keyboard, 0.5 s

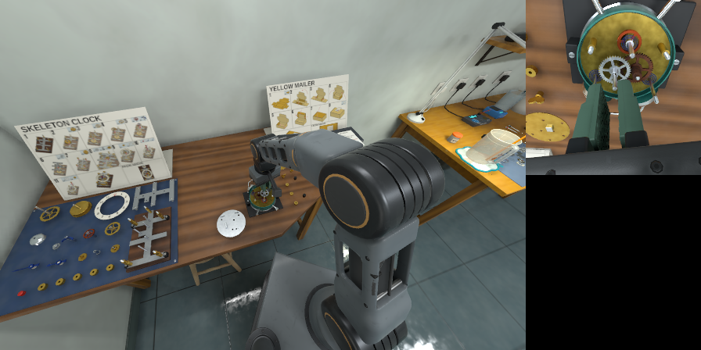R 7 545 379, 0 100 1, -85 0 -52, 12. Base. Head 17 52. Camera 643, 0 79 61, 100 0 0

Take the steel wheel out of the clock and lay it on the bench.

> a1 f10 s1
